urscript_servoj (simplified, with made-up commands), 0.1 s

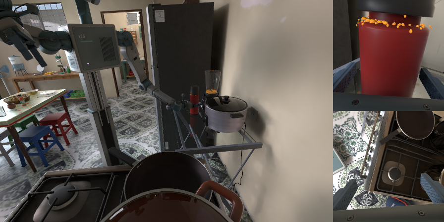R joints 13 110 131 -74 62 -27, 439 -384 1381, 40 17 -90, 86 -41 30, 110. L joints -2 20 68 -72 -66 -68, 460 636 883, 27 96 -9, 96 -27 0, 110. Torso joints 939. Camera 1173 -497 1422, -63 65 -42, 74 67 -6
right: servoj([0.2243, 1.9153, 2.2845, -1.2931, 1.0902, -0.4773])
right: rq_move(0)
left: servoj([-0.0264, 0.3570, 1.1877, -1.2589, -1.1534, -1.1900])
left: rq_move(1)
set_torso([0.939])

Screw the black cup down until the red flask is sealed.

right: servoj([0.2231, 1.9168, 2.2841, -1.2924, 1.0887, -0.4777])
left: servoj([-0.0275, 0.3572, 1.1877, -1.2589, -1.1537, -1.1899])
left: rq_move(84)
